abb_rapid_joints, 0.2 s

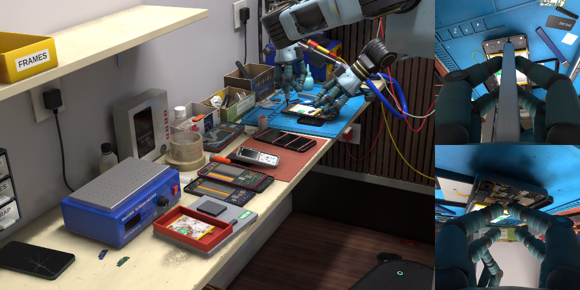R joints 18 44 -70 123 4 -49 -49, 379 -23 41, 54 47 -70, -66 75 -1, 3, tips 17 -12 129, 19 7 127, -19 17 131, -19 -16 131. L joints 66 2 -78 57 -107 93 -34, 476 -10 81, -19 2 -98, 3 -100 -3, 7, tips 19 13 131, 19 -10 131, -19 -3 129, -19 7 131. Torso joints 690. Base. Camera -528 1255 645, 66 -62 -42, -70 -71 -5
T_ROB_R: MoveAbsJ [18.3,43.6,-69.6,122.6,3.6,-49.1,-49.3], vmax, fine, tool0;
T_ROB_R: g_MoveTo 2.7;
T_ROB_R: Set_thumb [17.2,-11.6,128.8];
T_ROB_R: Set_index [18.6,7.3,126.9];
T_ROB_R: Set_middle [-18.6,16.7,130.5];
T_ROB_R: Set_ring [-18.6,-16.5,130.6];
T_ROB_L: MoveAbsJ [65.9,1.7,-78.4,57.4,-107.5,93.2,-33.8], vmax, fine, tool0;
T_ROB_L: g_MoveTo 6.7;
T_ROB_L: Set_thumb [18.9,12.7,130.8];
T_ROB_L: Set_index [18.6,-10.3,131.0];
T_ROB_L: Set_middle [-18.6,-3.1,128.6];
T_ROB_L: Set_ring [-18.6,6.8,130.7];
Set_torso [690.2];
Set_base [0.0,0.0,0.0];

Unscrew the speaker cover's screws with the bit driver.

T_ROB_R: MoveAbsJ [18.2,43.4,-69.7,121.3,3.8,-48.2,-49.3], vmax, fine, tool0;
T_ROB_R: g_MoveTo 17.8;
T_ROB_R: Set_thumb [18.2,-17.4,131.2];
T_ROB_R: Set_index [18.6,16.6,131.0];
T_ROB_R: Set_middle [-18.6,16.2,130.6];
T_ROB_R: Set_ring [-18.6,-16.0,130.8];
T_ROB_L: MoveAbsJ [61.9,4.2,-72.9,60.6,-109.6,89.3,1.9], vmax, fine, tool0;
T_ROB_L: g_MoveTo 0.0;
T_ROB_L: Set_thumb [18.4,-2.9,124.1];
T_ROB_L: Set_index [17.6,13.8,117.9];
T_ROB_L: Set_middle [-18.6,14.9,117.8];
T_ROB_L: Set_ring [-18.6,-14.9,118.3];
Set_torso [689.4];
Set_base [-0.1,-0.1,0.0];
